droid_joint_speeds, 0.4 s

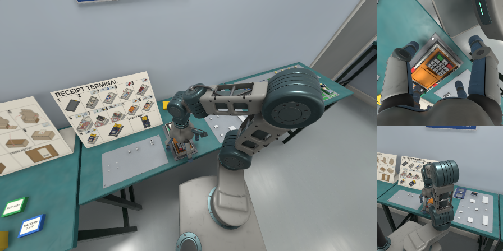R joints 13 -75 -15 137 0 58 -46, 328 167 63, 0 0 -100, -32 95 0, 132, tips 0 -76 162, 93 0 158, 0 75 162, -93 0 157. Torso joints 477. Base. Camera 13 159 636, 59 -4 -81, -6 -100 0

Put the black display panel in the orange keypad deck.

[0.00, 0.00, 0.00, 0.00, 0.00, 0.00, 0.00, 0.00, 0.000, -0.011, -0.003, 0.021, 0.000, -0.019, 0.000, 0.006, -0.002, -0.022, 0.000, -0.019, 0.000, 0.000, 0.000, 0.000]
